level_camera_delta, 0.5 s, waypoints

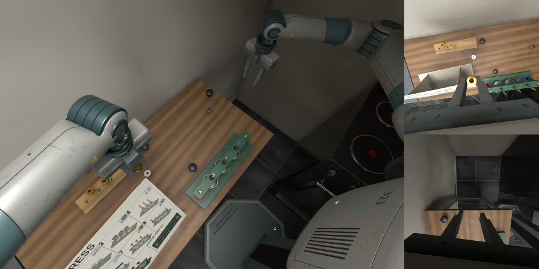R 255 697 593, 0 100 -1, 65 0 -76, 50. L -149 555 153, -1 100 0, 65 1 76, 28. Base. Camera 876, 5 91 41, 100 -6 0

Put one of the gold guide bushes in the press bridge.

R501500500500500500500 L704522559500500499473 B500500500
